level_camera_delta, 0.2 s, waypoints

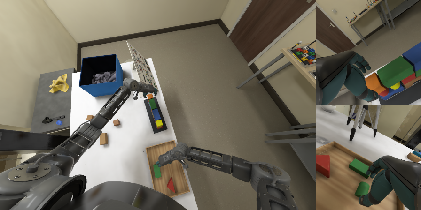R 51 849 -108, 6 98 -18, -95 0 -31, 60, tips 15 9 125, 24 85 126, 7 84 125, -10 41 66. L -60 746 372, 1 100 1, -95 1 -32, 61, tips 15 -9 125, 24 -85 126, 6 -85 126, -10 -40 66. Base. Head 17 69. Camera 903, 0 93 36, 100 0 0

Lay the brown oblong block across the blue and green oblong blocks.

R500500500500500500501t499499500i500499500m500500500r500500500 L484470486499500500501t500501500i500500500m501499500r500500500 B500500500
